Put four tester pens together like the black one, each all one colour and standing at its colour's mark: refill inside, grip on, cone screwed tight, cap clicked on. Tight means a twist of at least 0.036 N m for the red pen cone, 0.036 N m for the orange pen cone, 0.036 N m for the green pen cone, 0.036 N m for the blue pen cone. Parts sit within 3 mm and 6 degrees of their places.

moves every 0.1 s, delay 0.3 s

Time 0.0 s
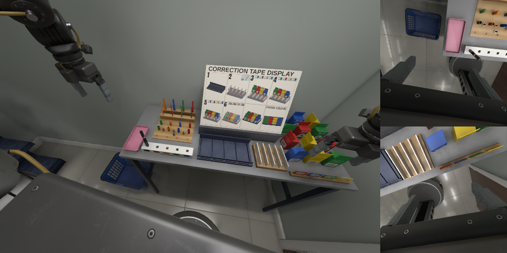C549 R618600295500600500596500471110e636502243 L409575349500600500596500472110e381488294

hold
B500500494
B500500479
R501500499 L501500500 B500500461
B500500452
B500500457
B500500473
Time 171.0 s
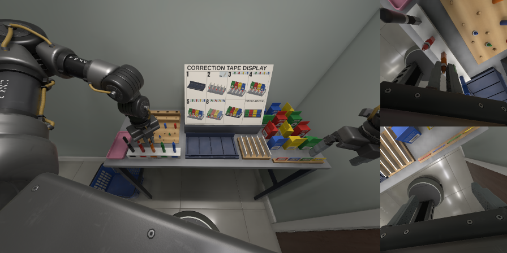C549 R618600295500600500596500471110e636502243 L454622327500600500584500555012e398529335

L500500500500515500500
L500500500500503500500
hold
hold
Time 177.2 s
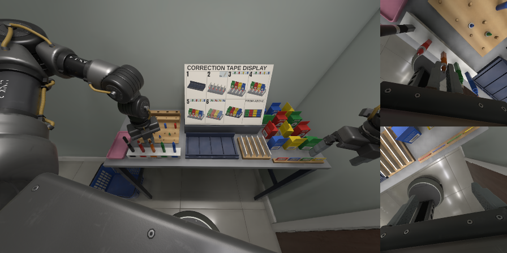C549 R618600295500600500596500471110e636502243 L454621327500600500589500545013e399529335

hold
hold
hold
hold
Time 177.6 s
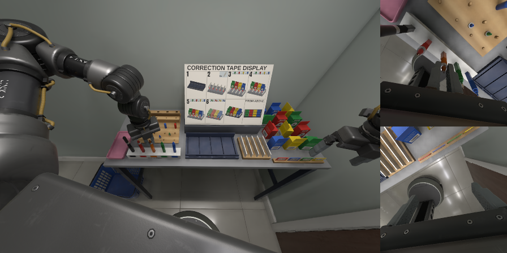C549 R618600295500600500596500471110e636502243 L454621327500600500590500544013e399529335

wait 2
L499497500500492500500
L499493500500481500500
L500488500500465500500
L500484500500452500500e499485495
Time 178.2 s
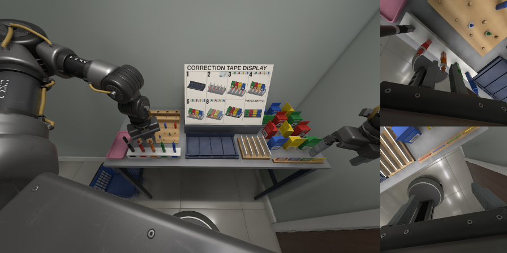C549 R618600295500600500596500471110e636502243 L454621327500600500590500544025e399529335

L500481502500443500500e499481493
L501481505500440500500
L501486510500439500500
L501492514500439500500
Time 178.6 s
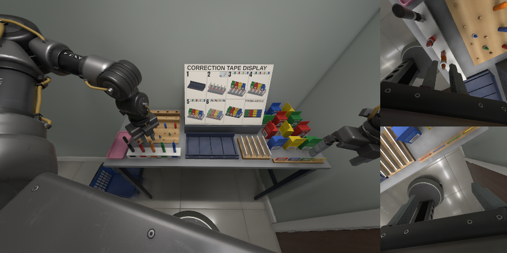C549 R618600295500600500596500471110e636502243 L454617327500600500563500577025e398526334

L501500517500439500500e502500501
L501506518500439500500e504504503
L502511517500439500500e504506504
L502513516500438500500
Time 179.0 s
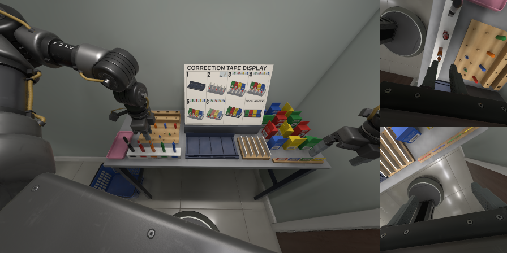C549 R618600295500600500596500471110e636502243 L454612331500600500485500599025e397521332

L501513515500439500500
L501514514500439500500
L501514514500439500500e504511505
L501515514500440500500e505510505
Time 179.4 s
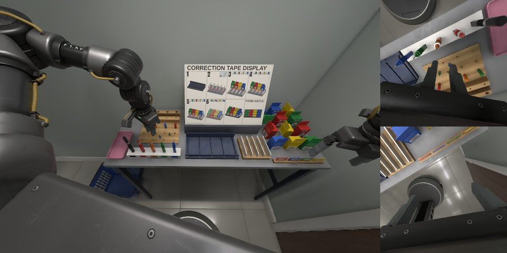C549 R618600295500600500596500471110e636502243 L455615338500600500416500554025e398524333

L501515513500439501500
L501516512500439501500
L501516512501439500500
L500516512501439500500e503513504
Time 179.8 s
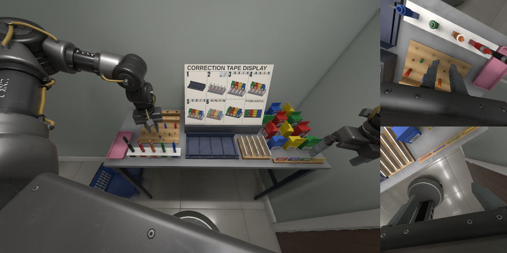C549 R618600295500600500596500471110e636502242 L455621343500600499403500474025e400528335

L500516512501439500500e504512504
L501516511500442500500e504513504
L502517511500458500500
L501517510500477500500
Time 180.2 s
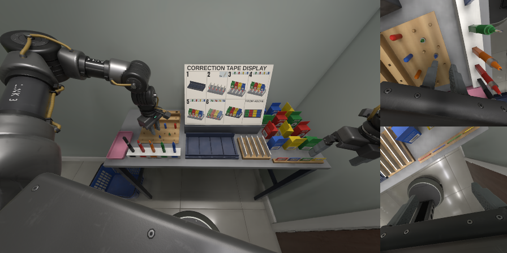C549 R618600295500600500596500471110e636502243 L456627348500600500455500411025e401535337

L501513507500491500500
L500508503
L500504501
L500501500
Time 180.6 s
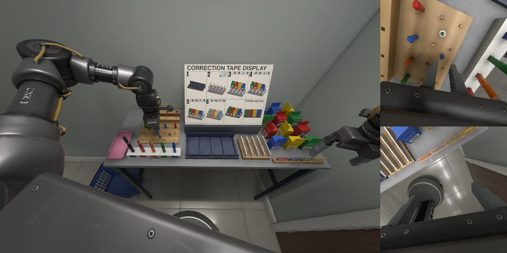C549 R618600295500600500596500471110e636502242 L456634353500600500513500401025e403540339

hold
hold
hold
L500504500
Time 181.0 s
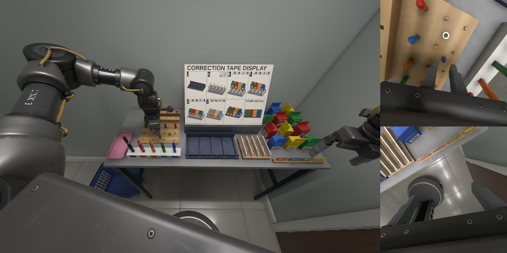C549 R618600295500600500596500471110e636502243 L456636354500600500515500401025e403542340

L500509499
L500517499
L500522500
L499521500
L499516500
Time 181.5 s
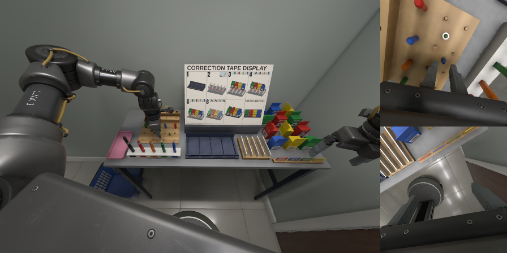C549 R618600295500600500596500471110e636502243 L456639354500600500515500401025e404542340

L500509499
L500505499
L500502500
hold
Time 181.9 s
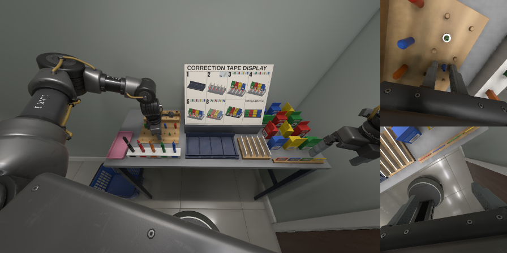C549 R618600295500600500596500471110e636502242 L456646353500600500515500401025e404548340

hold
L500500500500500500475
hold
hold
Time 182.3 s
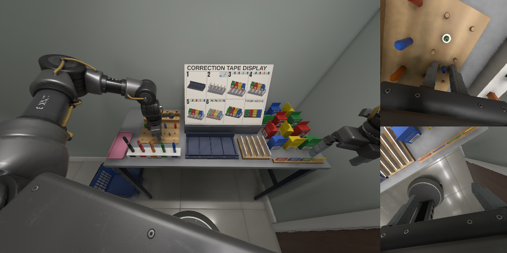C549 R618600295500600500596500471110e636502243 L456647353500600500515500401025e405549340

hold
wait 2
L500491500
L501481499500499500500
L506467494500493500500e498477498
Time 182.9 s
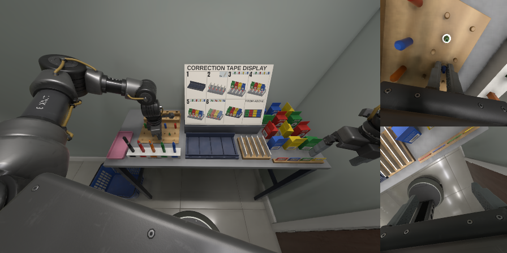C549 R618600295500600500596500471110e636502243 L456647353500600500515500401013e405549340

L511458487500486500500e501471498
L518453480500481500500e508468499
L523455473500480500500e516462499
L528459469499479500500e523463500
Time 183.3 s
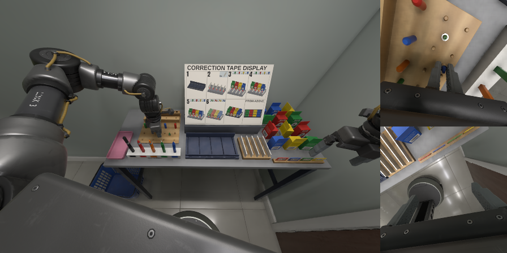C549 R618599295500600500596500471110e636501242 L458638352500600500521500402013e404544340

L530463467499479500500e526467500
L532467464499479500500e531467499
L531473464499481500500e535466497
L526484470499484500500e531476498
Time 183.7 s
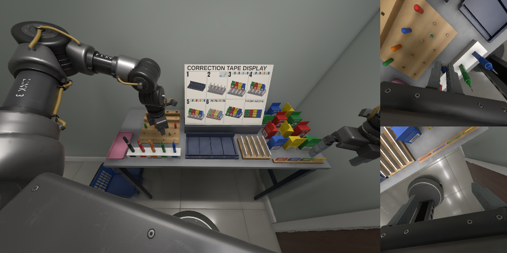C549 R618600295500600500596500471110e636502243 L467621342500600501547500412013e409531339

L519494478499488500500
L511502487499493500500
L504504495
L501503499500499500500
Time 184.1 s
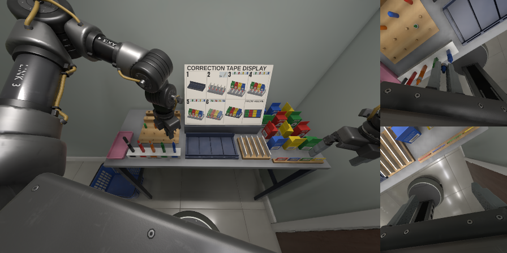C549 R618600295500600500596500471110e636502243 L477612329500600500567500426013e421518339

hold
L500500500
hold
hold
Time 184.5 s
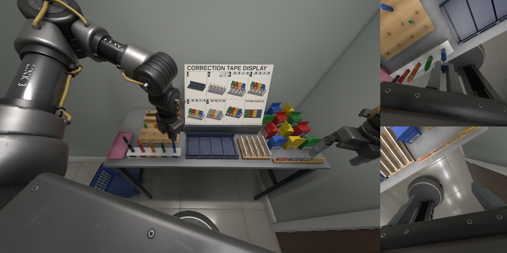C549 R618600295500600500596500471110e636502242 L480613326500600500571500429013e426518339

hold
L500504500
L500509500
L500514500
L500516500
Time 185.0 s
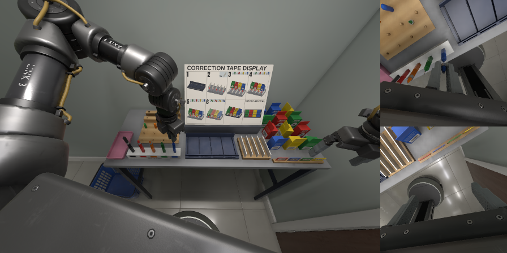C549 R618600295500600500596500471110e636502243 L479613327500600500571500429013e426518339

L500513500
L499509499
L500506500
L500506499
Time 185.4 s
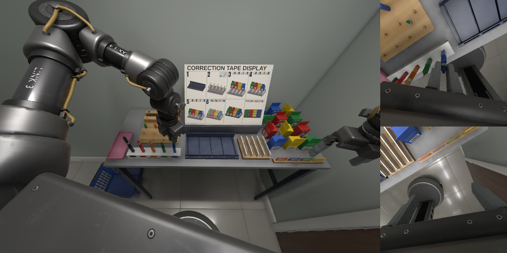C549 R618600295500600500596500471110e636502243 L480618327500600500571500429013e427522341

hold
hold
hold
L499501500500523499500
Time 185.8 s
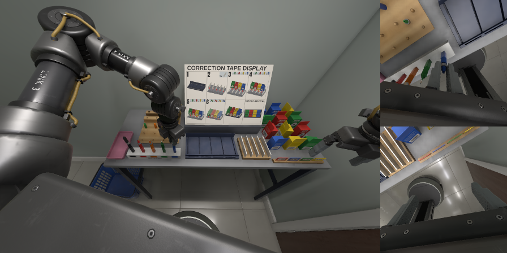C549 R618600295500600500596500471110e636502243 L480621327500600500571500429013e427525342

L499501501500545499500e499499499
L500501501500558500500
L500501500500560500500
L500501500500561500500
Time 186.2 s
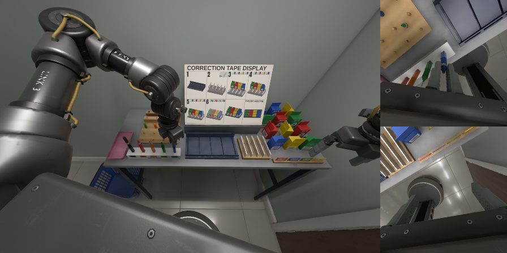C549 R618600295500600500596500471110e636502243 L479621327500600500556500417013e427525342

L500501500500560500500e501498499
L500501500500560500500
L500501500500560500500
L500501500500561500500
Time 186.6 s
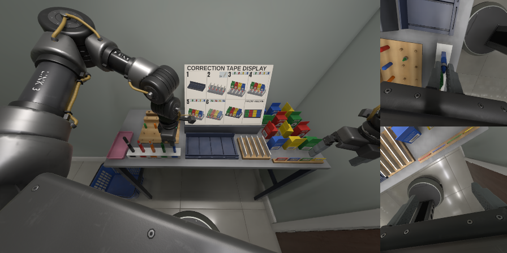C549 R618600295500600500596500471110e636502243 L479621327500600500479500402013e427525342

L500501500500560500500e501498500
L500501500500560500500
L500501500500560500500
L500501500500559500500e501499500
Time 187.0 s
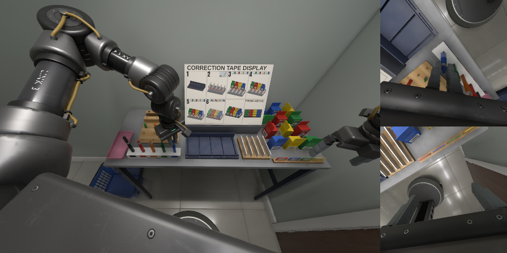C549 R618600295500600500596500471110e636502243 L479621327500600500414500449013e427524341

L500501500500559500500
L500501500500560500500
L500501500500560500500e501498499
L500501500500560500500
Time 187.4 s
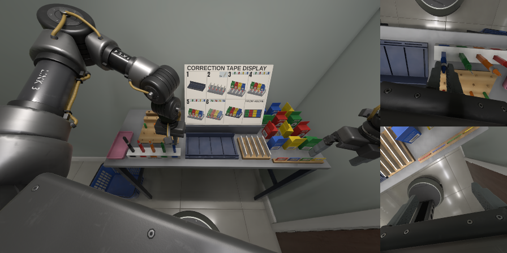C549 R618600295500600500596500471110e636502243 L479621327500600500404500528013e427524341

L500501500500560500500
L500501500500559500500
L500501500500560500500e501499500
L500501500500560500500
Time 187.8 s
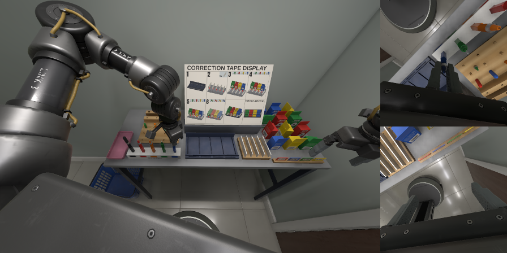C549 R618600295500600500596500471110e636502243 L480621327500600500455500589013e428523341

L500501500500560500500
L500501500500559500500e499500500
L499501500500560500500
L499501500500559500500
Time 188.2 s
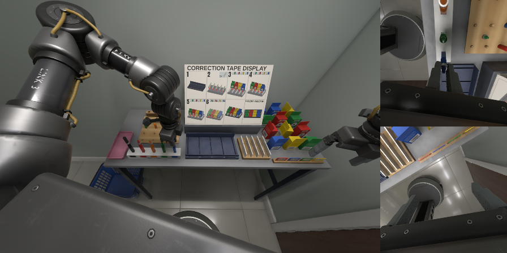C549 R618600295500600500596500471110e636502243 L480621327500600500535500594013e428523341

L500501500500559500500e502497499
L500501500500560500500
L500501500500556500510
L500501500500537500508
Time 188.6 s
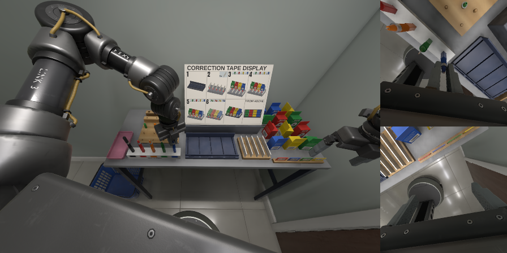C549 R618600295500600500596500471110e636502243 L479621327500600500592500539013e428523341

hold
L500500500500503500500
hold
hold
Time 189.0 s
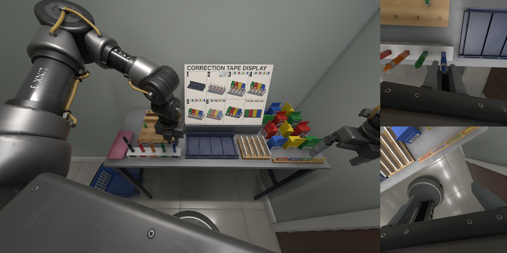C549 R618600295500600500596500471110e636502243 L480622327500600500597500477023e428522341

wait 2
L500500500500477500500
L500500500500454500500e501499500
L500500500500440500500
L500499500500440500500
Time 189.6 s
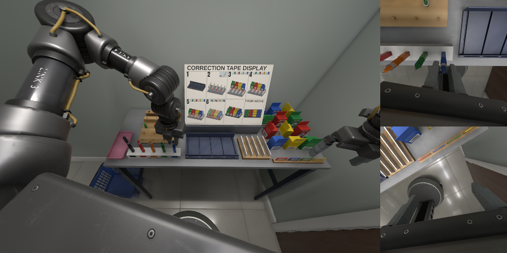C549 R618600295500600500596500471110e636502243 L480621326500600500597500476021e428522341

L500500500500439500500
L499500500500440500500e499501500
L499500500500440500500
L500499500500440500500e501498499
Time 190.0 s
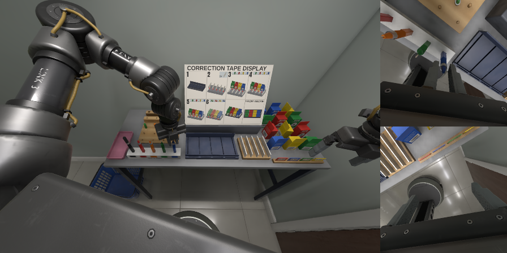C549 R618600295500600500596500471110e636502243 L480622327500600500590500544021e428522341

L500500500500440500500
L500500500500440500500
L500500500500439500500
L500499500500439500500e500499500
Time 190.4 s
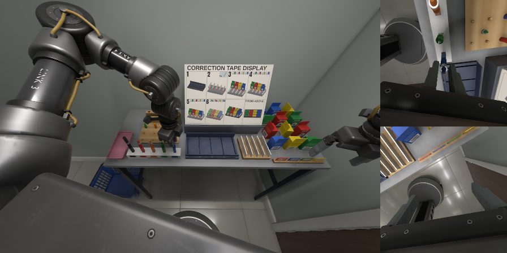C549 R618600295500600500596500471110e636502243 L479621327500600500528500596021e428523341

L500500500500440500500
L500500500500440500500
L500500500500440500500e500501500
L500499500500439500500
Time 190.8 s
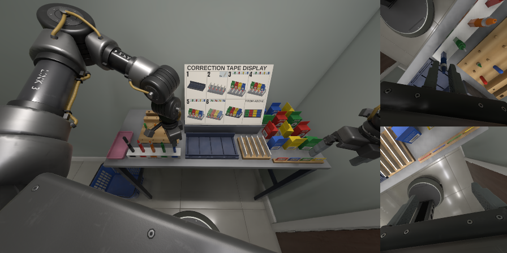C549 R618600295500600500596500471110e636502242 L480621327500600500447500585021e428523341

L500500500500440500500
L500500500500439500500e500501500
L499500500500440500500
L500500499500440500500
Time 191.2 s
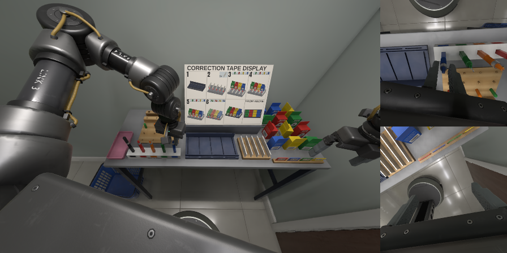C549 R618600295500600500596500471110e636502243 L480621327500600500402500519021e427524341

L500500499500440500500e501500500
L500500500500439500500
L500499500500439500500
L500500500499440500500
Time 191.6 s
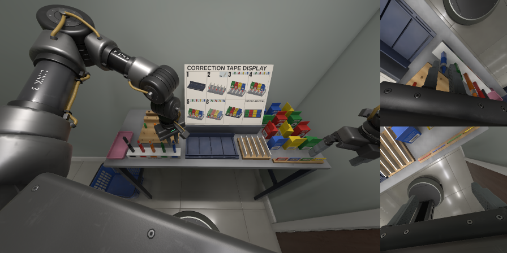C549 R618600295500600500596500471110e636502243 L479621327500600500419500441021e427524341

L500500500499440500500e500500500
L500500500500440500500
L500499500500440500500
L500500499500444500500
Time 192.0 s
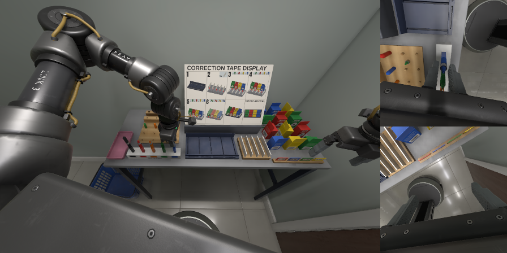C549 R618600295500600500596500471110e636502243 L480621327500600500489500401021e427525342

L499500500500462500500e499500500
L499500500500484500500
hold
L500500500500500500479
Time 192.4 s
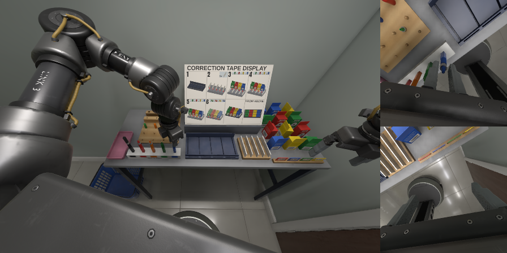C549 R618600295500600500596500471110e636502243 L480621327500600500565500424021e427525342

hold
L500500500
hold
hold
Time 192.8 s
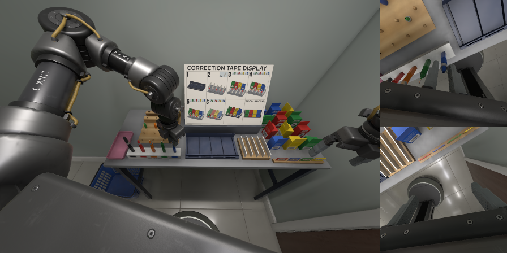C549 R618600295500600500596500471110e636502243 L479621327500600500575500434021e427525342

hold
L500500500500523500500
L500500500500546500500
L500500500500560500500e501497499
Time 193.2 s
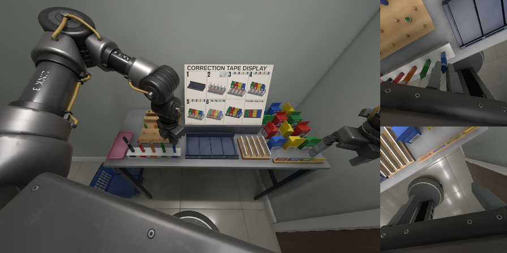C549 R618600295500600500596500471110e636502243 L479621327500600500575500434012e427525342

L500500500500560500500
L500500499500561500500
L500500499500560500500
L500500500500560500500e502498499
